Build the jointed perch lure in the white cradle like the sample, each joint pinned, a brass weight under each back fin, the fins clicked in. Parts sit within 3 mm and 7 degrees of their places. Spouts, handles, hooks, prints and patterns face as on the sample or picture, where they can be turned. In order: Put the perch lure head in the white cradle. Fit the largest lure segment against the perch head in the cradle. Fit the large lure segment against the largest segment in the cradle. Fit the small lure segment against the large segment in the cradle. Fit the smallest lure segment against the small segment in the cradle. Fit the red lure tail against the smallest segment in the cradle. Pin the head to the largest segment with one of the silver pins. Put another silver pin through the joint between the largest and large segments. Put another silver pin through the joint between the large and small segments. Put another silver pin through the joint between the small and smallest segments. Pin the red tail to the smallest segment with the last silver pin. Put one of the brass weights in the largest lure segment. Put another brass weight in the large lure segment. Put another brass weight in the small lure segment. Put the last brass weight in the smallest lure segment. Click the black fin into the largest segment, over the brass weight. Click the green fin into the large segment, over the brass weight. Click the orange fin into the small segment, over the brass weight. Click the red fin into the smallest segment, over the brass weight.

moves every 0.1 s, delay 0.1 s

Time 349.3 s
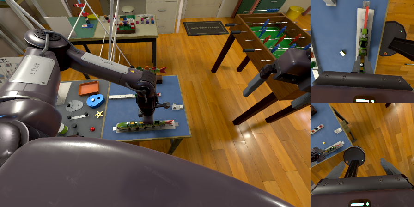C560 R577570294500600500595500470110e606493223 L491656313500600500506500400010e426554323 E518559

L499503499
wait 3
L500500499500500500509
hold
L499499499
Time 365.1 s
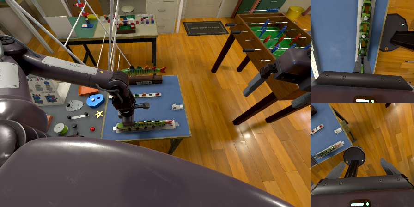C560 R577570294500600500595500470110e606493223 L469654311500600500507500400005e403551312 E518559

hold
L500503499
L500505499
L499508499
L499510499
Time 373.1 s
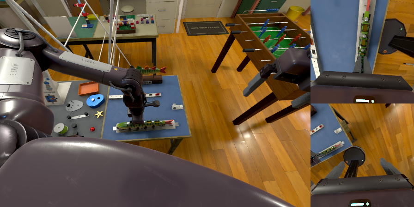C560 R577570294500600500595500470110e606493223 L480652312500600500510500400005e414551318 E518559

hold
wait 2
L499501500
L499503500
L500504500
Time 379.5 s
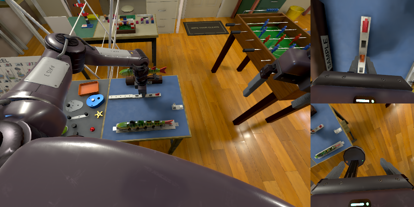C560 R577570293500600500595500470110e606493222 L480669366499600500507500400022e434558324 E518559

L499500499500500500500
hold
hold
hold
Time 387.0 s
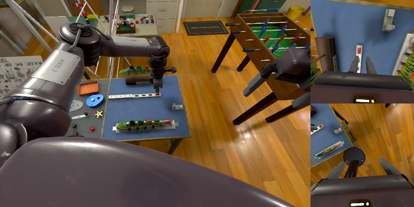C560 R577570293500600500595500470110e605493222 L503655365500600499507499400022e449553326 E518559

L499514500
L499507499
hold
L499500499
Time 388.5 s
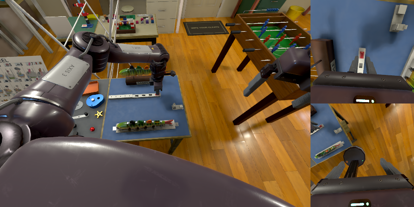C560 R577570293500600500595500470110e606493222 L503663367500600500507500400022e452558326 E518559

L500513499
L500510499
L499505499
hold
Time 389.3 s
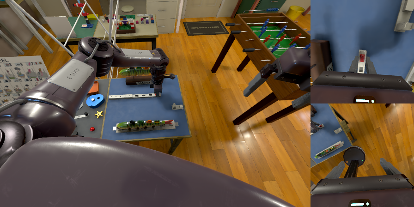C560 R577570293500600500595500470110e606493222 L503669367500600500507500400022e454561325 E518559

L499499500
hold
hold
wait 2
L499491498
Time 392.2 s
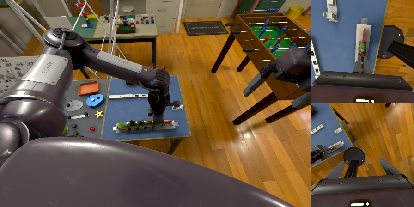C560 R577570293500600500595500470110e606493223 L502654313500600500507500400005e436555325 E518559

hold
L499501500
L499503500
L499504500
L500504499
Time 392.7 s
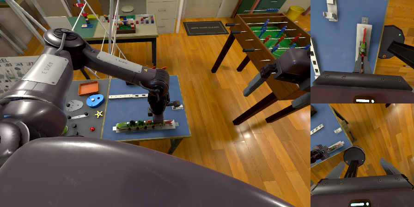C560 R577570293500600500595500470110e606493223 L502654314500600500507500400005e436555325 E518559

L500505499
L499505499
hold
hold
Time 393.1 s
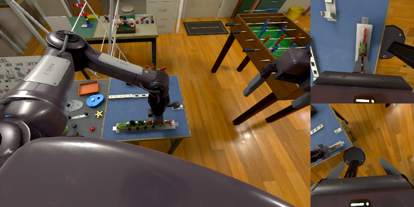C560 R577570293500600500595500470110e606493223 L502657314500600500507500400005e437557325 E518559

L499503499
L499505499
L499507499
L499510499
L499512499
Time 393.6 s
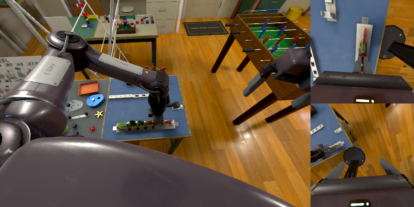C560 R577570294500600500595500470110e606493223 L503657314500600500507500400005e437557326 E518559

L499513499
hold
hold
L499509499
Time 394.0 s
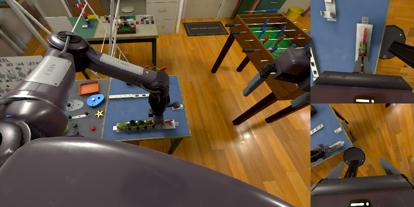C560 R578570294500600500595500470110e606493224 L503657315500600500507500400005e438557327 E518559

L498506499
L498503499
L499500499500500500513
hold
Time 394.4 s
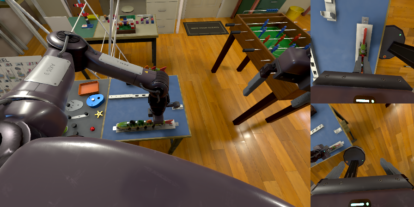C560 R577570294500600500595500470110e606493224 L502657314500600500507500400005e437557326 E518559

L499500499
hold
hold
hold
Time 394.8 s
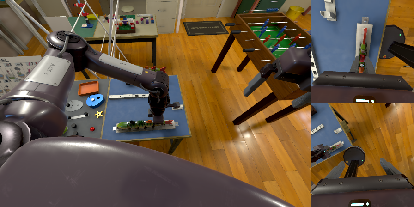C560 R577570293500600500595500470110e606493223 L502657314500600500507500400018e437557325 E518559

L499492499
L499485499
L499478499
L499473500500500500540e496482501
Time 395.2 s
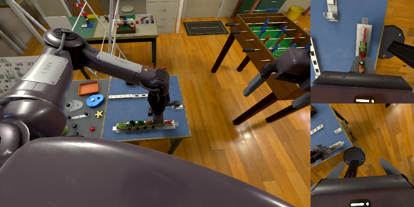C560 R577570293500600500595500470110e606493223 L502653314500600500507500400018e436555325 E518559

Re499499503 L499467504500500500540e498471501
L499465511500500500540e500461499
L498471525500500500540e497466498
L497480537500500500540e496479497
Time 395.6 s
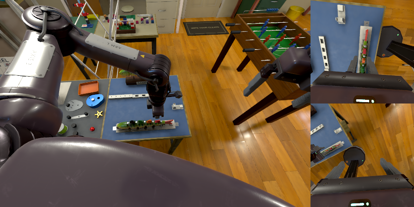C560 R577570293500600500595500470110e606493223 L502638318500600500507500400035e435543325 E518559

L496490539500500500528
L496496534
L497498524
L498499513
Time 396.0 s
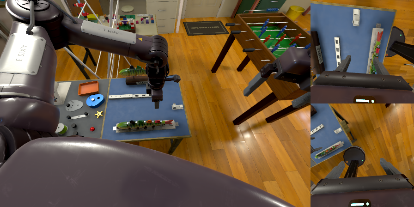C560 R577570293500600500595500470110e606493222 L501634334500600500507500400070e433537324 E518559

L499499505
hold
hold
hold
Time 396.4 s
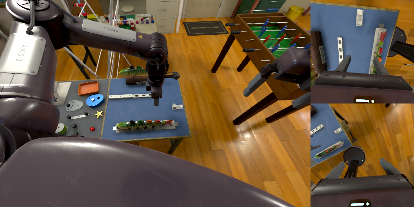C560 R577570293500600500595500470110e606493223 L501634336500600500507500400070e433537324 E518559

hold
hold
hold
hold
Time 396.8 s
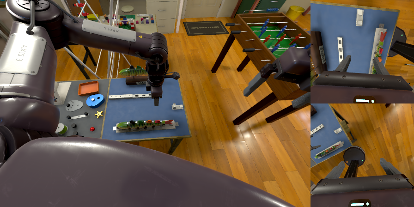C560 R577570293500600500595500470110e606493222 L501634336500600500507500400070e433537324 E518559

hold
hold
hold
hold
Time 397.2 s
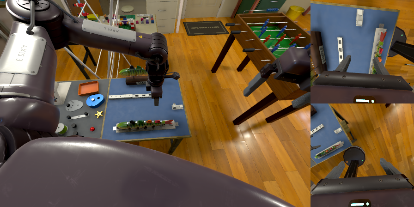C560 R577570293500600500595500470110e606493222 L501634336500600500507500400070e433537324 E518559

done
